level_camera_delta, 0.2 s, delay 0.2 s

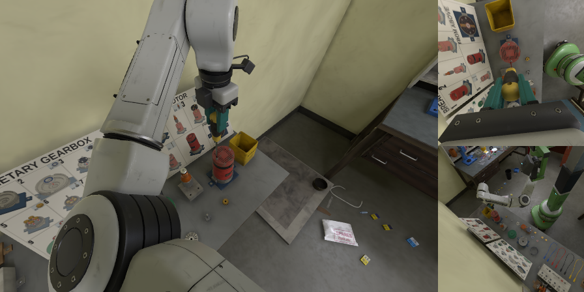R -7 304 319, 0 100 0, 70 0 -71, 31. Base. Head -6 52. Camera 650, 0 79 62, 100 0 0

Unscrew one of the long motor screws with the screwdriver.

R504493502500581499490 B500500500
